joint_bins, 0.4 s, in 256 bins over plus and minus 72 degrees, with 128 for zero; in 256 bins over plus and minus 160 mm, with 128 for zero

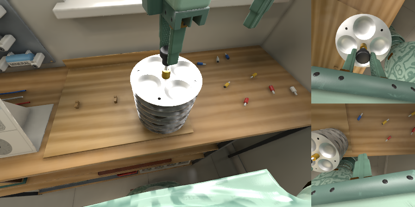R joints 138 53 -92 107 -114 139 -5, 433 -260 312, 0 1 -100, 18 -98 -1, 0. L joints 134 -1 -89 86 158 -114 45, 402 -77 279, 1 0 -100, -98 -17 -1, 32. Torso joints 237. Base. Camera 180 -12 437, 54 -9 -84, -17 -99 0

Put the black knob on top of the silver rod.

128 128 128 128 128 128 128 0 127 128 128 130 126 130 128 49 128 128 128 128
